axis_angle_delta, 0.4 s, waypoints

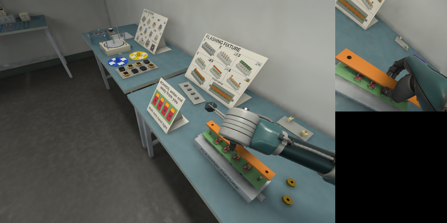R 492 -60 133, 1 -2 -100, 86 -51 2, 26, tips 15 26 124, 24 67 125, 7 68 125, -10 42 56, -22 41 52. Base. Camera 127 33 596, 63 31 -71, 44 -90 0

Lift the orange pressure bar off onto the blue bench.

position: 10.7 -6.3 -6.2; rotation: -0.15 -0.69 -0.71 0.6; gripper: 1.2; thumb: 0.2 2.2 -0.7; index: -0.3 -1.3 -0.4; middle: -0.1 -1.0 -0.4; ring: 0.0 0.0 0.0; little: 0.1 -0.1 0.1
base: 0.0 0.0 0.0
